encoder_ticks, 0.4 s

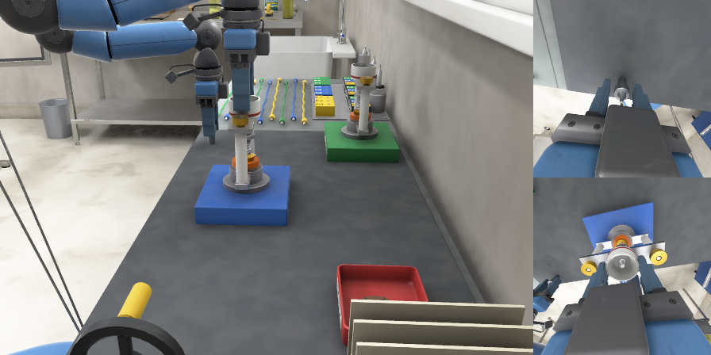R joints -23 39 66 0 -105 23, 609 4 1058, 0 0 -100, -1 -100 0, 55. L joints 15 11 82 0 -92 -16, 490 329 900, 0 0 -100, -1 -100 0, 41. Torso joints 831. Base. Camera 705 -886 1288, -6 92 -39, 100 6 -1
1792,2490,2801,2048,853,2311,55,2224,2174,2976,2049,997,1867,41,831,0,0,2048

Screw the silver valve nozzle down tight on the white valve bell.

1791,2489,2801,2047,854,2311,72,2224,2173,2977,2049,996,1867,20,830,0,0,2048
